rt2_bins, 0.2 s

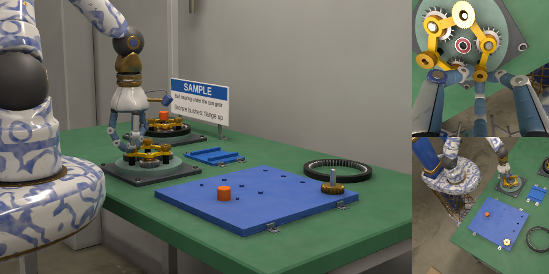R 397 156 893, 0 1 -100, -96 -27 -1, 19, tips 0 -18 145, 6 16 144, -15 8 145. Base. Camera -350 -1003 1223, 63 74 -22, 76 -65 0

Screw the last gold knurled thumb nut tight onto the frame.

0 128 128 129 128 128 128 255 128 118 134 143 132 139 119 142 140 128 128 128
